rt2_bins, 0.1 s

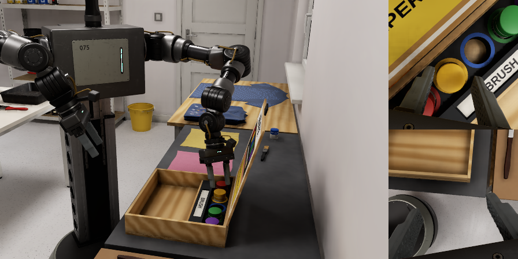R 539 -160 275, 19 44 -88, 91 -42 -1, 80. L 611 235 92, 36 -4 -93, -12 -99 -1, 47. Base. Camera 1540 -438 693, -80 49 -34, 51 86 2

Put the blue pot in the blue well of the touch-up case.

0 128 128 128 128 128 128 70 121 133 136 127 127 126 93 128 128 128
